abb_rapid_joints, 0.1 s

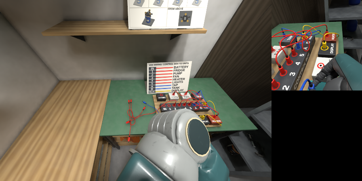R joints -59 -13 41 133 -26 -63 141, 5 -484 904, 37 -56 -74, -84 -54 -1, 0, tips 15 35 124, 16 56 125, 7 45 63, -10 43 56, -22 42 51. Torso joints 803. Base. Head -54 49. Camera 94 -66 1521, 39 -53 -76, -80 -59 0
MoveAbsJ [-58.7,-13.5,41.3,132.6,-26.0,-63.4,141.2], vmax, fine, tool0;
g_MoveTo 0.0;
Set_thumb [14.7,35.4,123.6];
Set_index [16.1,56.0,125.2];
Set_middle [6.6,44.8,63.0];
Set_ring [-9.9,42.8,55.8];
Set_little [-21.8,41.7,51.1];
Set_torso [803.0];
Set_base [0.0,0.0,0.0];
Set_head [-53.6,49.1];

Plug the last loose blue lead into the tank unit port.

MoveAbsJ [-59.4,-12.1,40.3,132.0,-25.7,-64.2,142.4], vmax, fine, tool0;
Set_thumb [18.1,59.2,113.8];
Set_index [21.2,30.9,113.2];
Set_ring [-10.0,43.0,55.4];
Set_little [-21.4,41.7,51.2];
Set_base [-0.1,0.0,0.0];
